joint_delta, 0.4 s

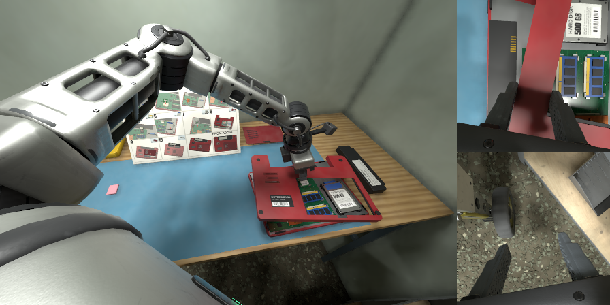R joints -39 0 11 54 -145 9 -51, -36 -281 498, 15 -5 -99, 15 -99 8, 60. L joints 95 16 -117 88 -87 44 9, 488 -17 933, 17 -32 -93, -89 -46 -1, 40. Torso joints 475. Base. Head 28 47. Camera 111 37 1347, 60 32 -73, 47 -88 0

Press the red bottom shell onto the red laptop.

L497478474499439485668490 B500500500
